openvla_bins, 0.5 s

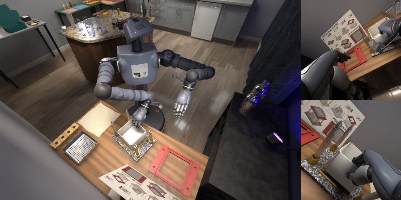R -77 183 958, -17 81 55, -47 43 -77, 0, tips 16 39 123, 22 54 125, 4 51 125, -12 47 122, -27 49 109. L 177 53 872, -2 71 70, 48 -61 63, 96, tips 15 12 123, 21 -106 124, 4 -106 125, -12 -107 122, -28 -104 102. Base. Camera 950, -2 -66 -75

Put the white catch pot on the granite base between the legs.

128 132 133 127 129 130 0 128 128 128 128 128 128 128 128 128 128 128 128 128 128 128 128 128 128 128 128 128 255 128 128 128 128 128 128 128 128 128 128 128 128 128 128 128 128 128 128
